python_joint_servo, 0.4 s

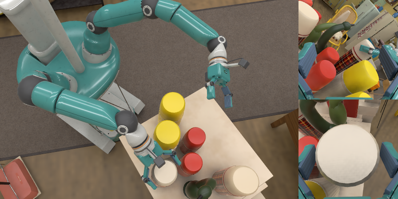R joints -14 32 73 122 -40 51, 718 -197 312, 77 -16 -62, -21 -98 0, 96. L joints 3 46 55 77 58 120, 735 92 369, 53 -85 0, -61 -38 69, 96. Torso joints 522. Camera 704 -261 1094, -22 29 -93, 81 58 -1
right.servo_j([-0.251, 0.564, 1.271, 2.124, -0.696, 0.897])
right.gripper.move(0.096)
left.servo_j([0.053, 0.799, 0.966, 1.341, 1.006, 2.097])
left.gripper.move(0.096)
torso.move(0.522)

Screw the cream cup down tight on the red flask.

right.servo_j([-0.164, 0.512, 1.306, 2.504, -0.512, 0.361])
